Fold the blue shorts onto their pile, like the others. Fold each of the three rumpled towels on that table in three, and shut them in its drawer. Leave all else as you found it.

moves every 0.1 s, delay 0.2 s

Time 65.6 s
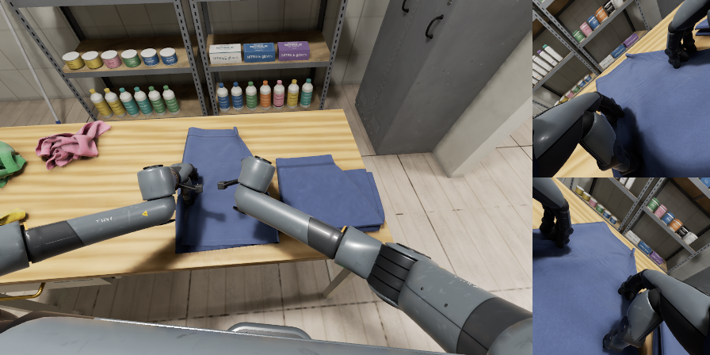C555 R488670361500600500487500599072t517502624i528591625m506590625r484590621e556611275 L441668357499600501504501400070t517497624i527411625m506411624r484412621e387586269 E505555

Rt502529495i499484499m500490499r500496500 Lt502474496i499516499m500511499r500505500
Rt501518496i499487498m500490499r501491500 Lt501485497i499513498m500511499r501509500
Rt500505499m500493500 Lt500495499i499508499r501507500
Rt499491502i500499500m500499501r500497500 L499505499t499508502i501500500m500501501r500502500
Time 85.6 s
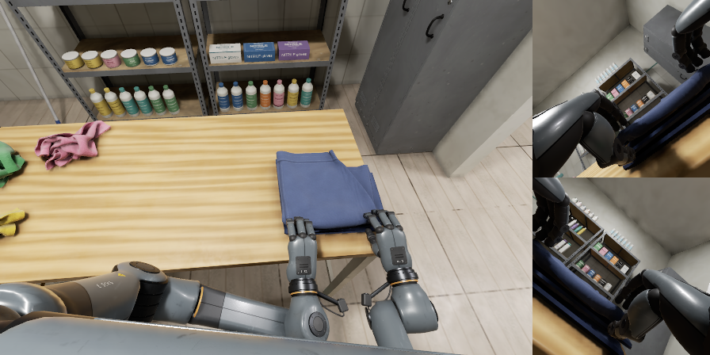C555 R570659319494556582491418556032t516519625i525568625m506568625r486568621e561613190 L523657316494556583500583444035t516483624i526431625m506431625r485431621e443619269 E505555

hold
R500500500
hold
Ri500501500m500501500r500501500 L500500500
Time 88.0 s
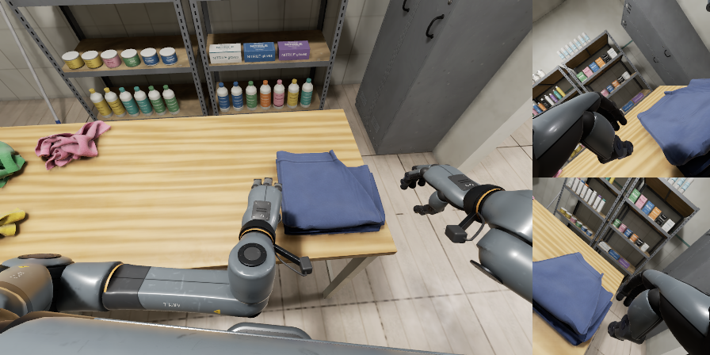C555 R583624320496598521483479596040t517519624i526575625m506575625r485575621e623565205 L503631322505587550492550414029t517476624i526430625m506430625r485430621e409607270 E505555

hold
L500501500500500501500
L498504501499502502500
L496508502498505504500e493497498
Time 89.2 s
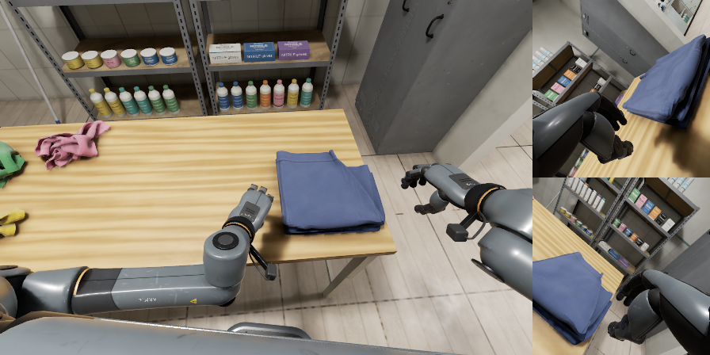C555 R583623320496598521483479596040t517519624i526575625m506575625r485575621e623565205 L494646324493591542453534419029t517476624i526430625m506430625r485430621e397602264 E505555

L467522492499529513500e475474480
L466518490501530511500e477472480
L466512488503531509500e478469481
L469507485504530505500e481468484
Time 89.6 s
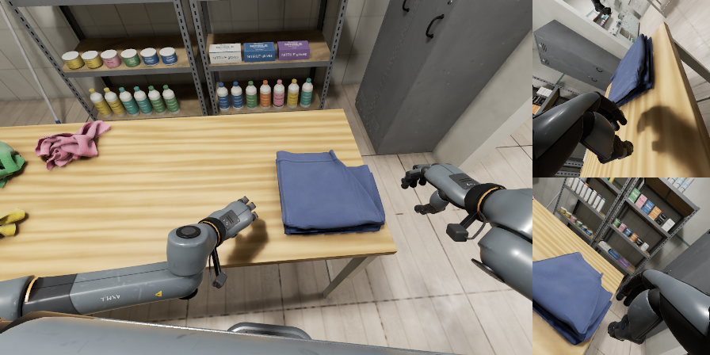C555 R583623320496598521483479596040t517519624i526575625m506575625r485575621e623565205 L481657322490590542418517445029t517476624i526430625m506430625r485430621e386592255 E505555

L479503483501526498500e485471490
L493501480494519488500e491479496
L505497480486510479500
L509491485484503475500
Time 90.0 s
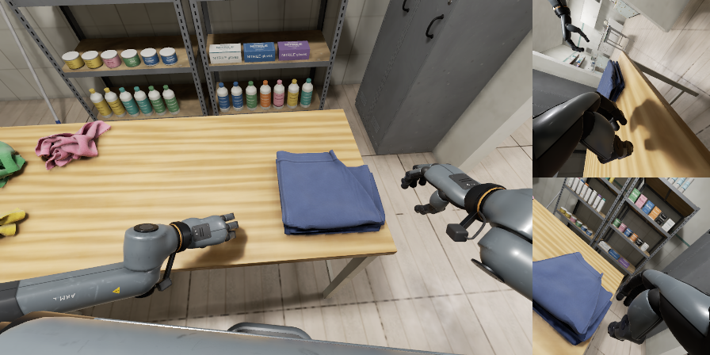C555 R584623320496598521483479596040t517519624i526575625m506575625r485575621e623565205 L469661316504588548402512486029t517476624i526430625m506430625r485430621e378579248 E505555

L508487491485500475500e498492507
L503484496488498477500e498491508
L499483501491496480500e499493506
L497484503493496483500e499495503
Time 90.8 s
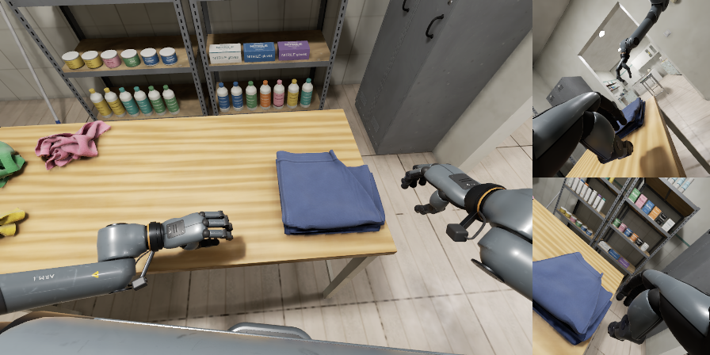C555 R583623320496598521483479596040t517519624i526575625m506575625r485575621e623565205 L472650310559578521425563479029t517476624i526430625m506430625r485430621e376571251 E505555

L500499501
hold
hold
hold
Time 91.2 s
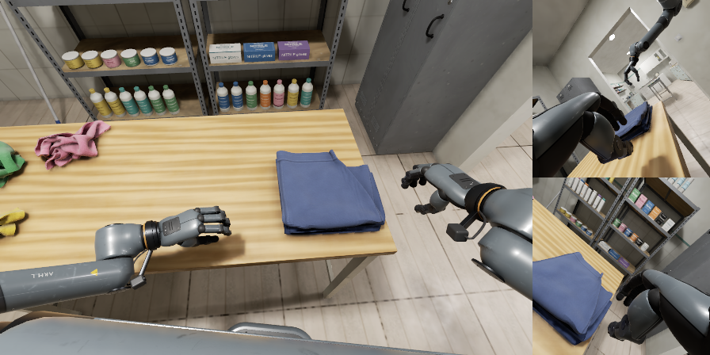C555 R583623320496598521483479596040t517519624i526575625m506575625r485575621e623565205 L472648311564574521430567476029t517476624i526430625m506430625r485430621e376571252 E505555

B500500502
B500500507
B500500515
B500500524
R499500500 L499500499 B500500531
B500500538
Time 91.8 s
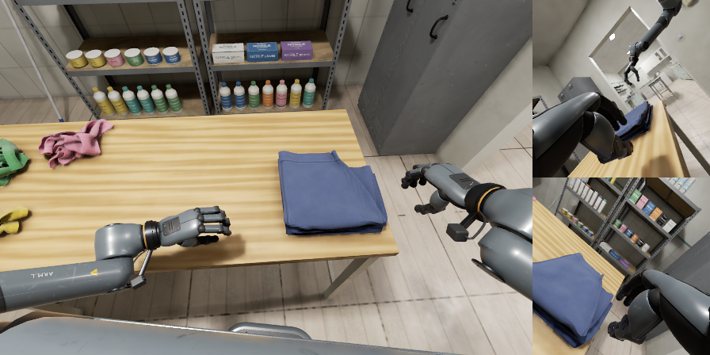C555 R583623320496598521483479596040t517519624i526575625m506575625r485575621e623565205 L472648311564574521430567476029t517476624i526430625m506430625r485430621e375571252 E505555

R499500500 L499500500 B500500544
B500500550
B500500556
B500500561
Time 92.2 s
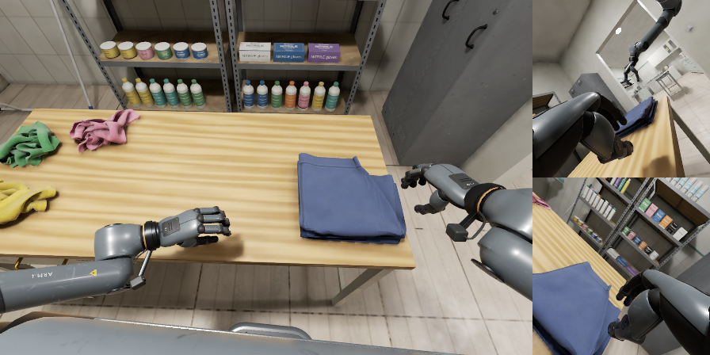C555 R583623320496598521483479596040t517519624i526575625m506575625r485575621e623565205 L471648310564574521430567476029t517476624i526430625m506430625r485430621e376570252 E505555

R499500500 B500500567
B500500571
B500500575
R500500500500499500500 B500500578
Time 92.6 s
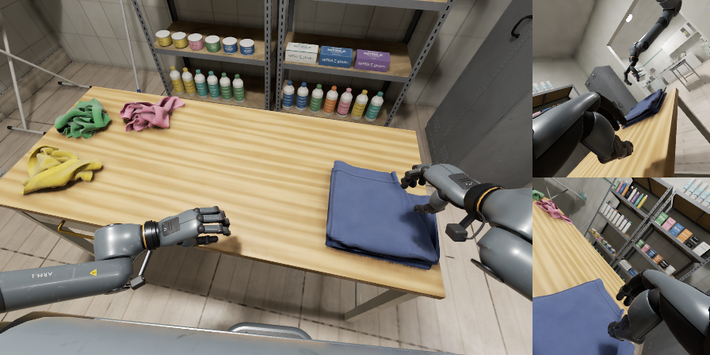C555 R583623320496598521483479596040t517519624i526575625m506575625r485575621e623565209 L471648310564574521430567476029t517476624i526430625m506430625r485430621e375570248 E505555

B500500581
B500500583
L499500499 B500500584
B500500584
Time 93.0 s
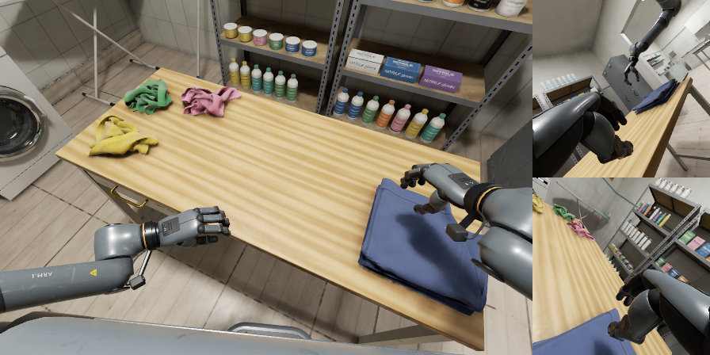C555 R583623320496598521482479596040t517519624i526575625m506575625r485575621e623565205 L471648310564574521430567476029t517476624i526430625m506430625r485430621e376570252 E505555

B500500584
B500500583
B500500581
B500500578
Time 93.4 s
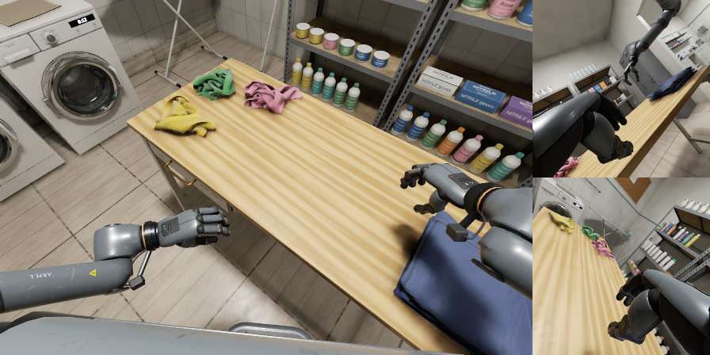C555 R583623320496598521482479596040t517519624i526575625m506575625r485575621e623564205 L471648310564574521430567476029t517476624i526430625m506430625r485430621e376570252 E505555

B500500575
B500500571
B500500566
L501500500 B500500561
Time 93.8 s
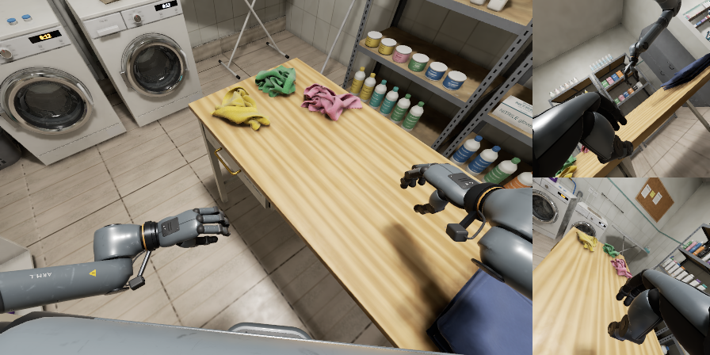C555 R583623320496598521482479596040t517519624i526575625m506575625r485575621e623564205 L471648310564574521430567476029t517476624i526430625m506430625r485430621e376570252 E505555

B500500556
B500500550
B500500543
B500500536
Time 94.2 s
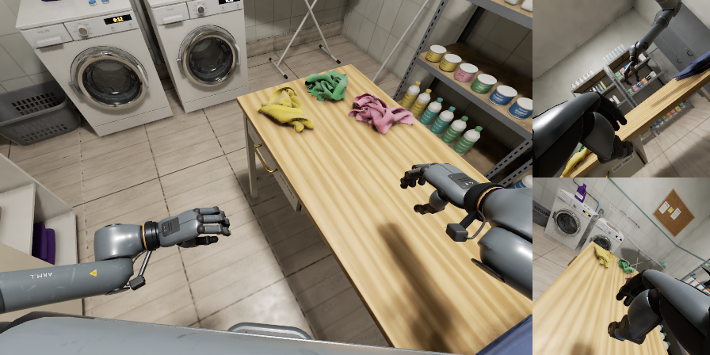C555 R583623320496598521482479596040t517519624i526575625m506575625r485575621e624565205 L471648310564574521430567476029t517476624i526430625m506430625r485430621e376571252 E505555

B500500529
R501500499500501500500 B500500522
L501500501 B500500514
R501500499 B500500507
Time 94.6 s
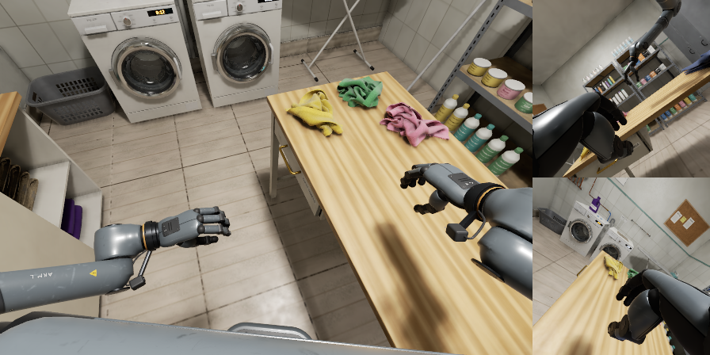C555 R583623320496598521482479596040t517519624i526575625m506575625r485575621e624565206 L471648310564574521430567476029t517476624i526430625m506430625r485430621e376570252 E505555

B504500501
B512500499
B523500499
B533500500
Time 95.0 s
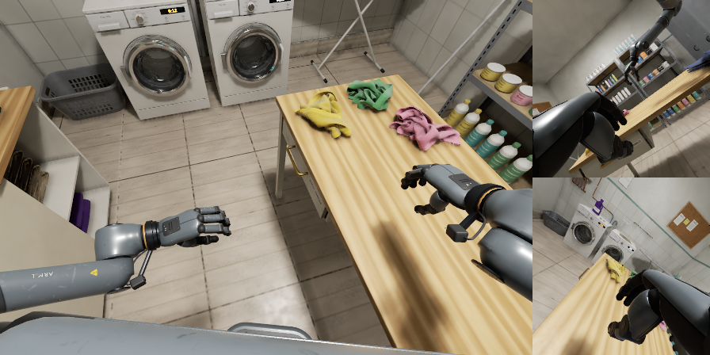C555 R583623320496598521483479596040t517519624i526575625m506575625r485575621e623565205 L472648311564574521430567476029t517476624i526430625m506430625r485430621e376571252 E505555

B543500500
B551500499
B557500499
B562500499
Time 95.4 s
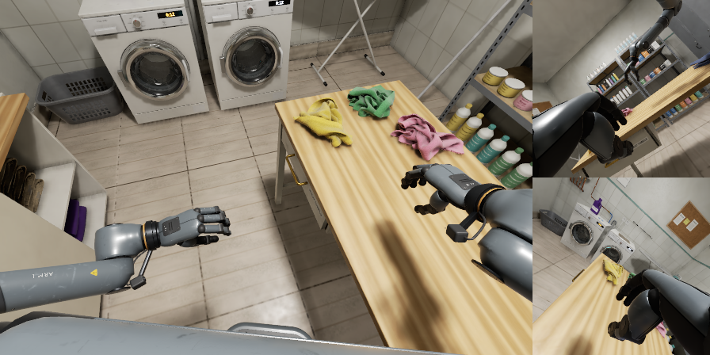C555 R583623320496598521483479596040t517519624i526575625m506575625r485575621e623565206 L472648311564574521430567476029t517476624i526430625m506430625r485430621e376571252 E505555

B565500500
L500500501 B567500500
R500500501 B566500500
B564500499
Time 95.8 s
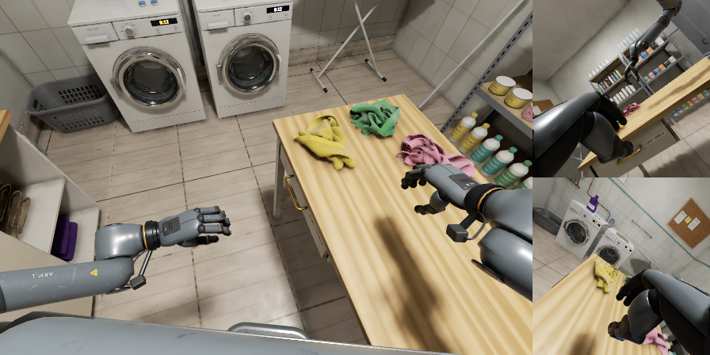C555 R583623320496598521483479596040t517519624i526575625m506575625r485575621e624565209 L472648311564574521430567476029t517476624i526430625m506430625r485430621e376571256 E505555

B560500499
B554500499
B546500500
B538500500
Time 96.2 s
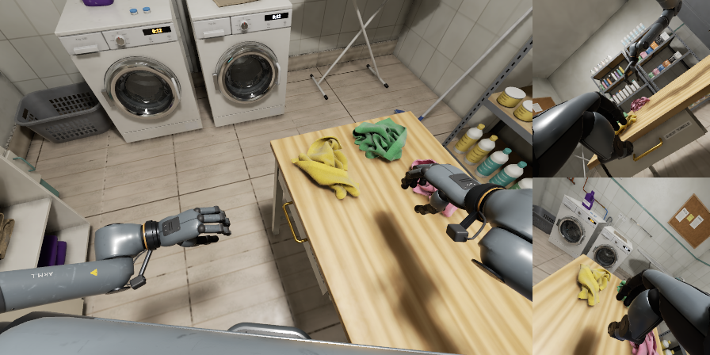C555 R583623320496598520483479596040t517519624i526575625m506575625r485575621e623565204 L472648310564574521430567476029t517476624i526430625m506430625r485430621e376571251 E505555

B528500500
B517500500
B507500500
hold
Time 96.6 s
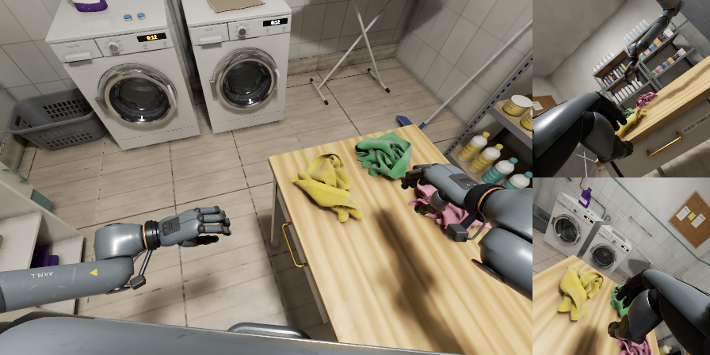C555 R583623320496598520483479596040t517519624i526575625m506575625r485575621e623565204 L472648310564574521430567476029t517476624i526430625m506430625r485430621e376571251 E505555

hold
hold
hold
hold
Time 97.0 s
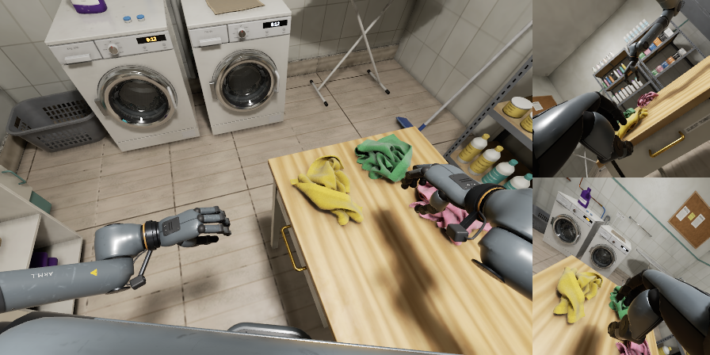C555 R583623320496598521483479596040t517519624i526575625m506575625r485575621e623565205 L472648311564574521430567476029t517476624i526430625m506430625r485430621e376571252 E505555

hold
hold
E498501
E481504
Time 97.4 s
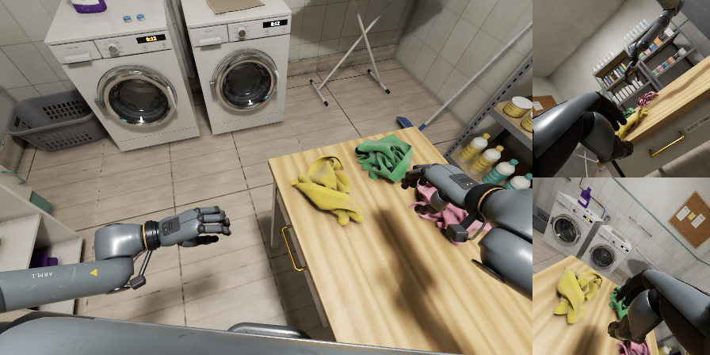C555 R583623320496598521483479596040t517519624i526575625m506575625r485575621e623565205 L472648310564574521430567476029t517476624i526430625m506430625r485430621e376571251 E505555

E452509
E423514
E408517
E415516
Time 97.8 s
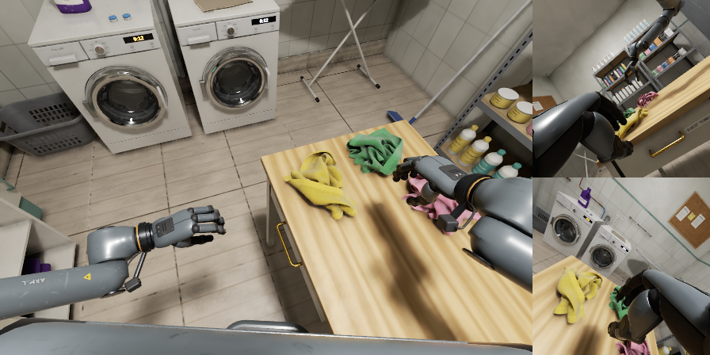C556 R577623326495598520476479595040t517519624i526575625m506575625r485575621e625564214 L466648308562574526432567471029t517476624i526430625m506430625r485430621e374570243 E501556

E442511
hold
hold
hold
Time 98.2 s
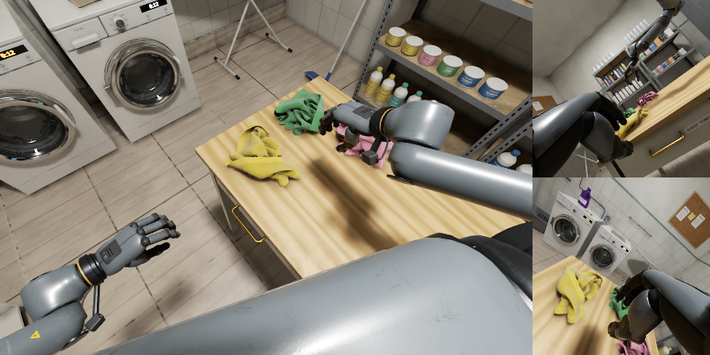C560 R538622348488598517445479581040t517519624i526575625m506575625r485575621e622563260 L441647293549574546446567449029t517476624i526430625m506430625r485430621e378569199 E480560

hold
hold
hold
L503505501
L507512502501501499500
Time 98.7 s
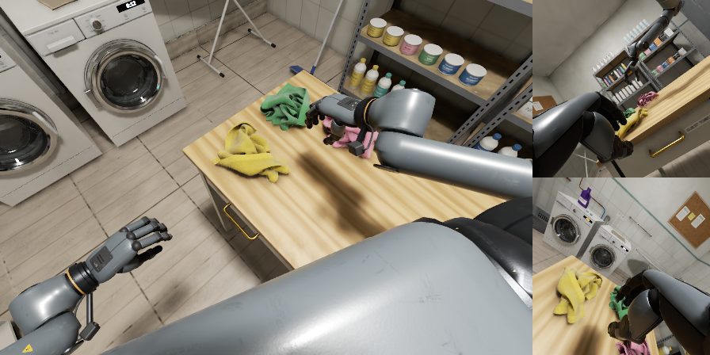C560 R534621349487598517441479578040t517519624i526575625m506575625r485575621e621563265 L438647290547574548448567447029t517476624i526430625m506430625r485430621e379569194 E478560

L511519504
L515524506502501498500
L519529507502501498500
L522532509502501498500
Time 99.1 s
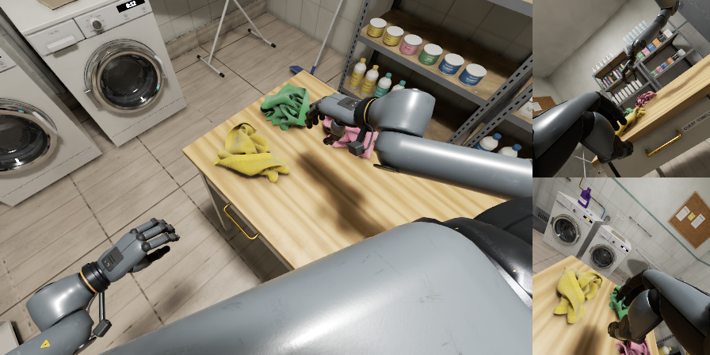C560 R534621349487598517441479578040t517519624i526575625m506575625r485575621e621563265 L442653292549573548448568448029t517476624i526430625m506430625r485430621e381574196 E478560

L523532511503501498500
L524531511503502498500
L524530512502502498500
L524530513501501498500
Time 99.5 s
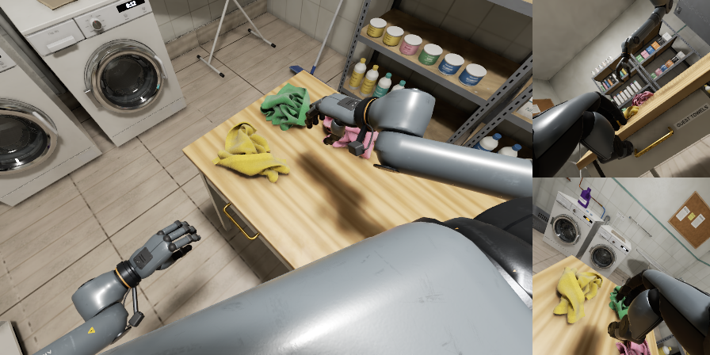C560 R534621349487598517441479578040t517519624i526575625m506575625r485575621e621563265 L452666296552569550450572452029t517476624i526430625m506430625r485430621e387590202 E478560

L525529514501500499500
L526527515
L524523515
L520519514
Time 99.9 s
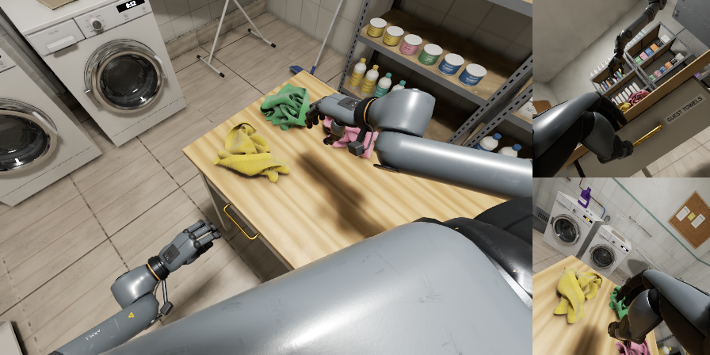C560 R534621349487598517441479578040t517519624i526575625m506575625r485575621e621563265 L463679302555566551451575455029t517476624i526430625m506430625r485430621e396603211 E478560

L515515510
L511510507
L505505504
hold
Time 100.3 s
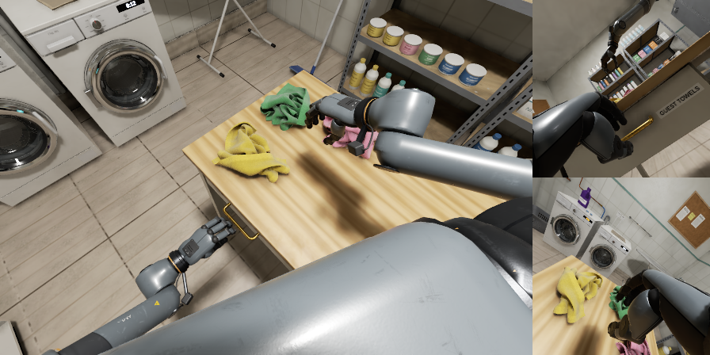C560 R534622349487598517441479578040t517519624i526575625m506575625r485575621e621563265 L471687307555567551451575455029t517476624i526430625m506430625r485430621e405610218 E478560

hold
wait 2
L501500500
L502500501
L503500502i500501500m500501500r500501500
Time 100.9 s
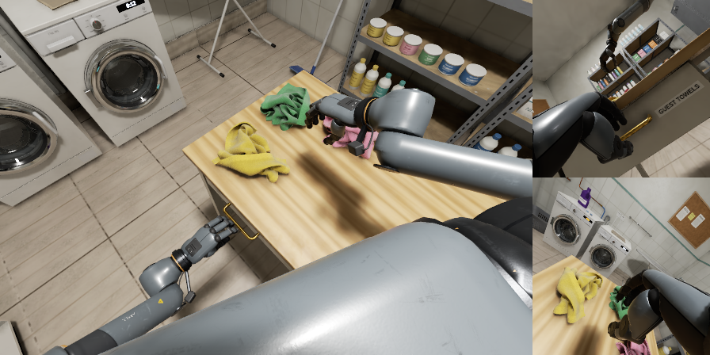C560 R534621349487598517441479578040t517519624i526575625m506575625r485575621e621563265 L472688308555567551451574455029t517476624i526430625m506430625r485430621e407611219 E478560

L503501503
L504501504
L504501504t500499500i500501500m500501500r500501500
L504501503
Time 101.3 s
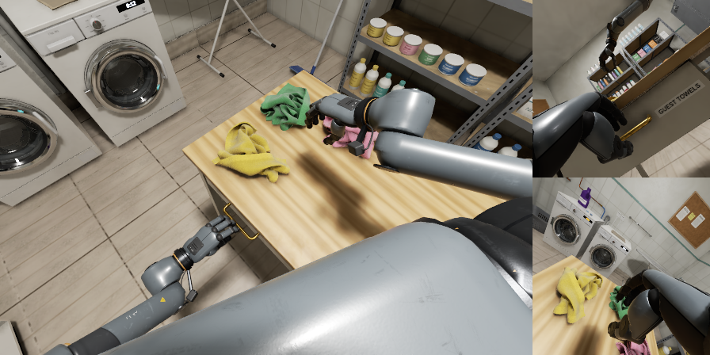C560 R534621349487598517441479578040t517519624i526575625m506575625r485575621e621563265 L473688309554567551451574455029t517476624i526431625m506431625r485431621e408612220 E478560

L504502503
L504502503
L504501504
L504501504
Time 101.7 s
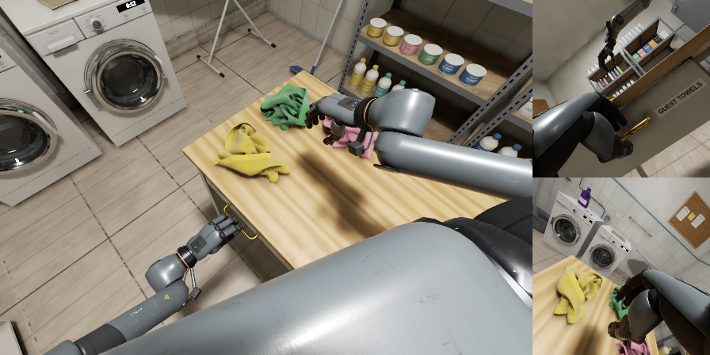C560 R534621349487598517441479578040t517519624i526575625m506575625r485575621e621563265 L475689311555567551451574455027t517475624i525431625m506431625r485431621e409613221 E478560

L504502504
L504503503
L504502503
L504502503
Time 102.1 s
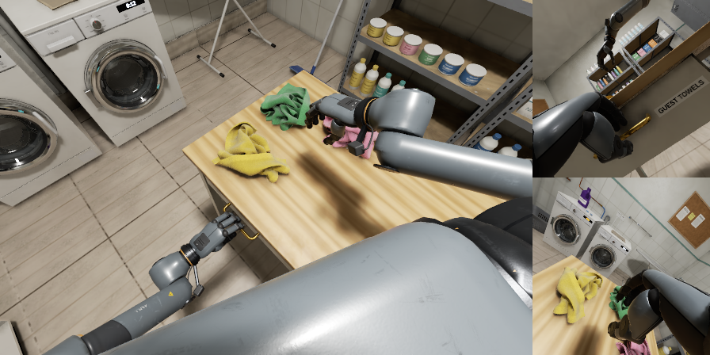C560 R534621349487598517441479578040t517519624i526575625m506575625r485575621e621563265 L477690312555567551451574455027t517475624i525432625m506431625r485431621e411613223 E478560

L503503503
L503503503
L504503503
L503503503
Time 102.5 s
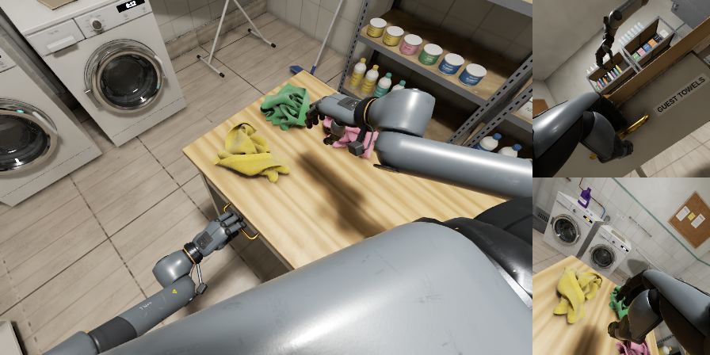C560 R534621349487598517441479578040t517519624i526575625m506575625r485575621e621563265 L478691314555567551451574455027t517475624i525432625m506431625r485431621e413614224 E478560

L501502502
hold
hold
Lt500496500i500503500m500503500r500503500
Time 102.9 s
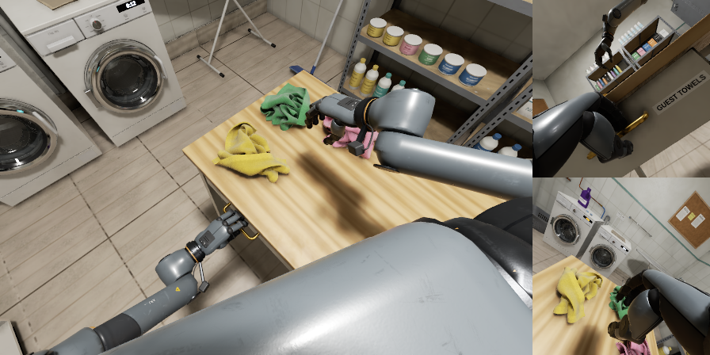C560 R534621349487598517441479578040t517519624i526575625m506575625r485575621e621563265 L479692315555567551451574455027t517475624i525432625m506432625r485431621e415615226 E478560

Lt500494500i500504500m500505500r500504500
Li500504500m500505500r500504500
Lt500495500i500505500m500505500r500504500
Lt500495500i500505500m500505500r500504500
Lt500495500i500505500m500505500r500504500
Lt500495500i500505500m500505500r500505500
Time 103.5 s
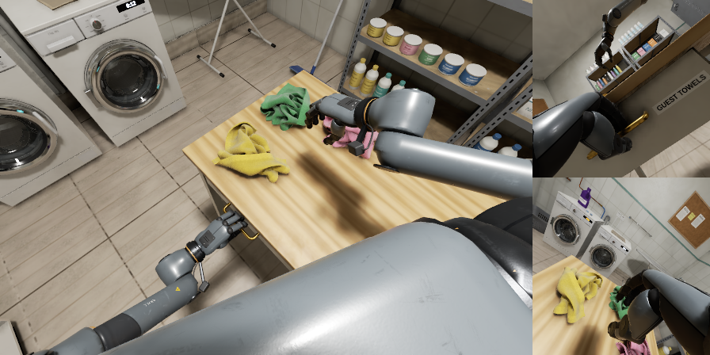C560 R534621349487598517441479578040t517519624i526575625m506575625r485575621e621563265 L479692315555567551451574455016t517469624i525436625m506437625r486436621e415615226 E478560

Lt500495500i500505500m500505500r500504500
Lt500498500i500505500m500505500r500505500
Lt500500499i499505500m500500499r500505500
Lt501491497i500504499m500502499r500501500
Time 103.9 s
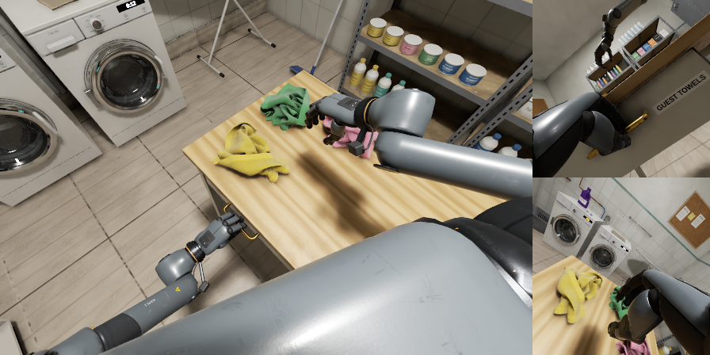C560 R534621349487598517441479578040t517519624i526575625m506575625r485575621e621563265 L479692315555567551451574455007t517465624i525441625m506442625r486440621e415615226 E478560

Lt502479492i499509496m500505497r500503499
Lt504469487i499514493m500509496r500504498
Lt504470486i499515493r500505498
Lt504471487
hold
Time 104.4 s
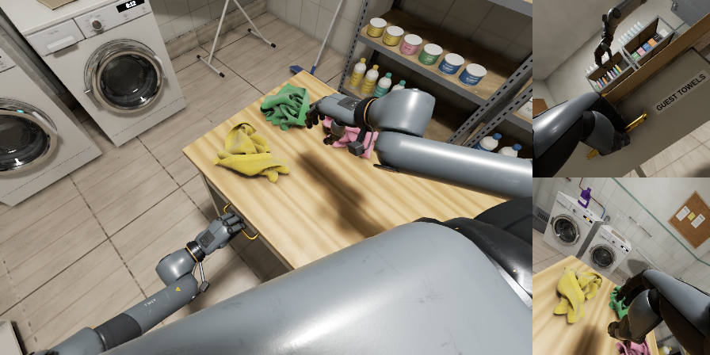C560 R534622349487598517441479578040t517519624i526575625m506575625r485575621e621563265 L479692315554567551451574455002t517463623i524444625m506444625r486442621e415615226 E478560

Lm500508496
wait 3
L498498498
L496498496
L493498493
L489498490
L486498487
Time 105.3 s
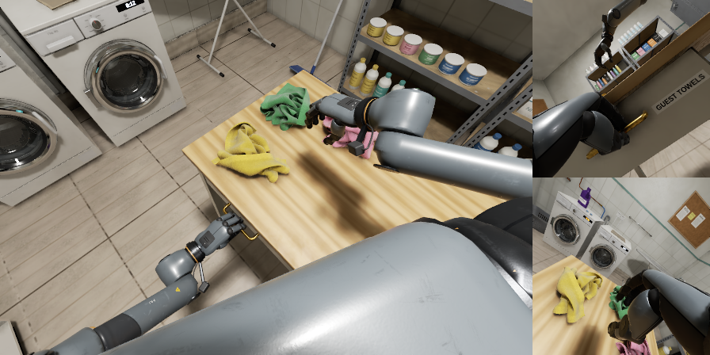C560 R534622349487598517441479578040t517519624i526575625m506575625r485575621e621563264 L479692314555567550451574455001t516461623i524444624m506444624r486442621e414615225 E478560

L485498486
L486498486
L486498486
L486498486
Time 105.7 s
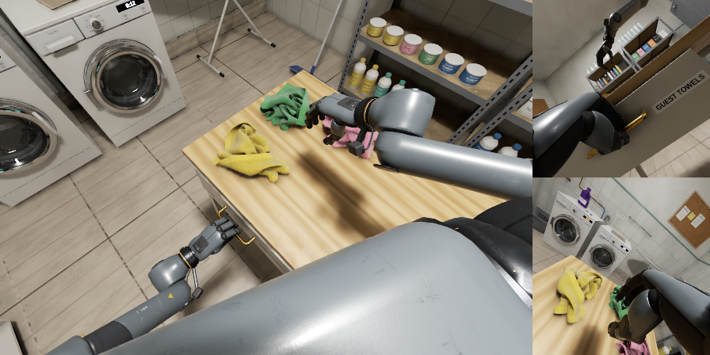C560 R534622349487598517441479578040t517519624i526575625m506575625r485575621e621563264 L475692310554567551451574455001t516461623i524444624m506444624r486442621e412614223 E478560

L486498486
L486498486
L485498486
L485498486
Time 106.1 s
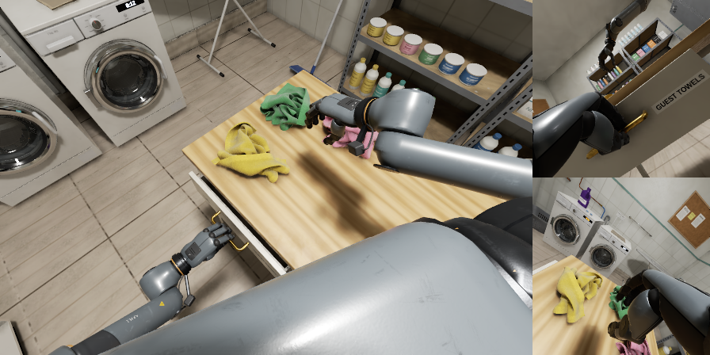C560 R534622349487598517441479578040t517519624i526575625m506575625r485575621e621563264 L470692306554567551451574455001t516461623i524444624m506444625r486442621e409612219 E478560

L486498486
L486498486
L486498486
L485497486
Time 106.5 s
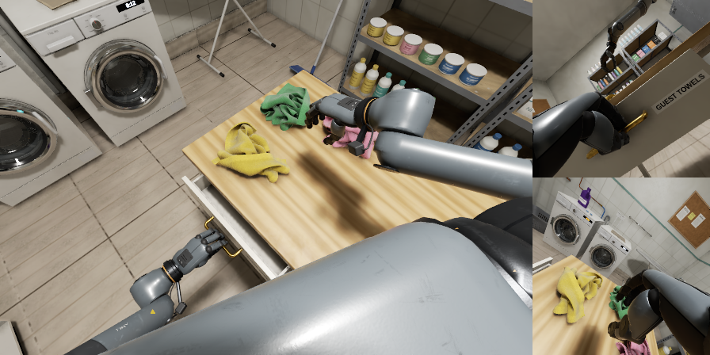C560 R534622349487598517441479578040t517519624i526575625m506575625r485575621e621563264 L465692301554567551451574455001t516461623i524444624m506444625r486442621e406611216 E478560

L486497486
L486498486
L486497486
L486497485
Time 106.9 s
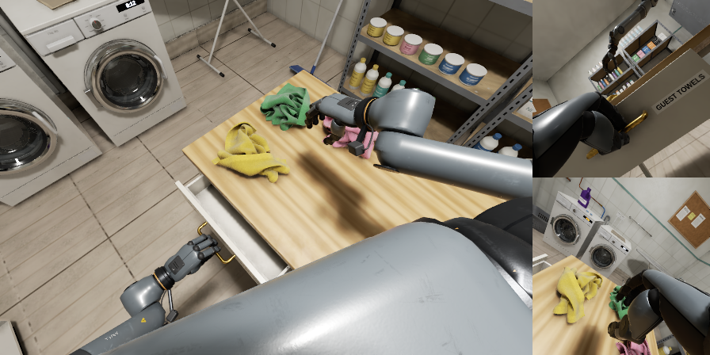C560 R534622349487598517441479578040t517519624i526575625m506575625r485575621e621563264 L460692297554567551451574455001t516461623i524444624m506444624r486442621e404609213 E478560

L486497485
L486497486
L486497486
L486497486
